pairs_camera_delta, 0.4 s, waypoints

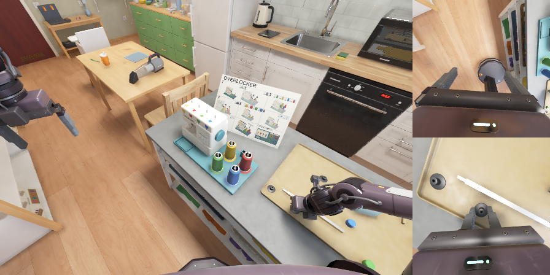R 374 293 682, 4 49 87, 98 15 -13, 28. L -421 -1 443, 0 69 72, 92 -28 26, 110. Base. Head -6 48. Camera 729, 0 -66 -75

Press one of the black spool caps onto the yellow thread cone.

R: position x=+0 y=+0 z=+0 grip=-28 | L: position x=+0 y=+0 z=+0 rotation rx=+0.0 ry=+0.0 rz=+0.0
